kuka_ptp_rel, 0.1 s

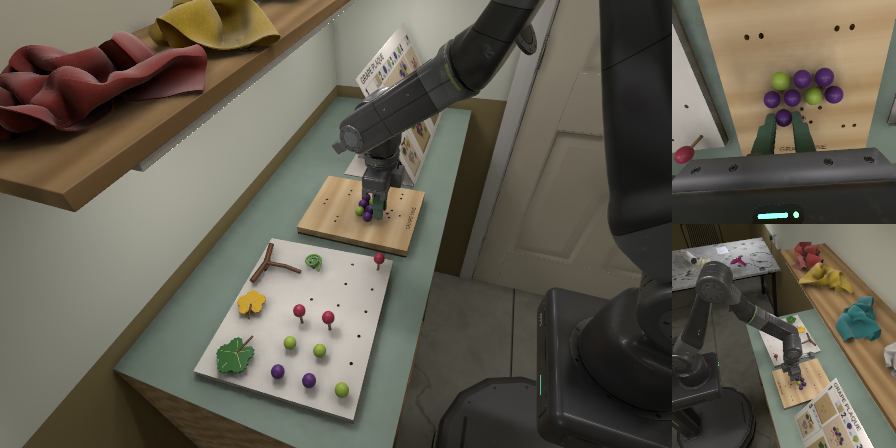R joints 14 41 89 0 50 -16, 518 -182 55, 0 0 -100, 3 -100 0, 20. Torso joints 472. Base. Camera 356 394 583, 31 -66 -69, -93 -37 -6

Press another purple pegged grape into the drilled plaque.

PTP_REL {A1 0.05, A2 0.61, A3 0.15, A4 0.00, A5 -0.75, A6 -0.05}
GRIP(0.3)
